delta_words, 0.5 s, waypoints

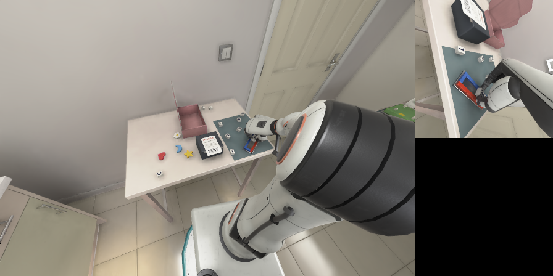R 264 593 508, 24 90 35, -83 0 56, 9, tips 22 44 176, 22 86 178, 9 64 89, -14 60 80, -31 60 72. Base. Camera 633, 0 76 65, 100 0 0

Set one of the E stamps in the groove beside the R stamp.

R down 4 tipaway 0 close 9t501509498i501492498m500500500r500500500l501500500 B500500500
